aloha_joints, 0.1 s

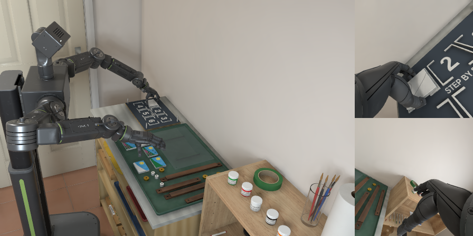R joints 32 114 -33 133 48 -34 70, 462 -389 1157, 42 -4 -91, 90 -8 42, 81, tips 13 -10 103, 18 89 104, 3 90 105, -11 90 102, -24 88 86. L joints 86 59 -122 63 83 -24 33, 591 503 868, -2 0 -100, -96 -26 2, 52, tips 13 -7 105, 21 -71 106, 6 -71 105, -9 -36 47, -18 -35 43. Torso joints 767. Base. Camera 296 -1507 2000, 19 83 -52, 98 -19 6
[1.493, 1.032, -2.128, 1.100, 1.449, -0.424, 0.576, 0.64, 0.013, -0.007, 0.105, 0.021, -0.071, 0.106, 0.006, -0.071, 0.105, -0.009, -0.036, 0.047, -0.018, -0.035, 0.043, 0.557, 1.993, -0.578, 2.317, 0.835, -0.595, 1.221, 1.00, 0.013, -0.010, 0.103, 0.018, 0.089, 0.104, 0.003, 0.090, 0.105, -0.011, 0.090, 0.102, -0.024, 0.088, 0.086, 0.767, 0.000, 0.000, 0.000]

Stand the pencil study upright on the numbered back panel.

[1.494, 1.033, -2.129, 1.101, 1.447, -0.424, 0.577, 0.47, 0.012, -0.007, 0.105, 0.021, -0.070, 0.106, 0.006, -0.070, 0.105, -0.009, -0.036, 0.047, -0.018, -0.035, 0.043, 0.557, 1.993, -0.578, 2.317, 0.834, -0.596, 1.221, 1.00, 0.013, -0.010, 0.103, 0.018, 0.089, 0.104, 0.003, 0.090, 0.105, -0.011, 0.090, 0.102, -0.024, 0.088, 0.086, 0.767, 0.000, 0.000, 0.000]
